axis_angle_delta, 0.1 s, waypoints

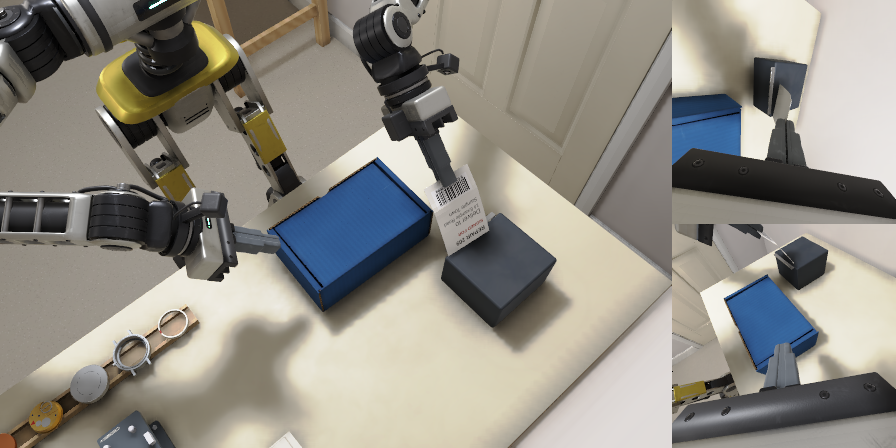R 508 -118 997, 31 68 -67, 91 -41 0, 0. L 603 124 1030, 72 -8 -69, 68 -9 72, 0. Camera 887 -253 1682, -43 28 -86, 63 77 -6

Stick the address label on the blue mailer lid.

right position: 0.0 0.0 0.0
left position: -2.7 -3.8 0.8; rotation: -0.01 0.22 -0.98 33.0; gripper: 0.0
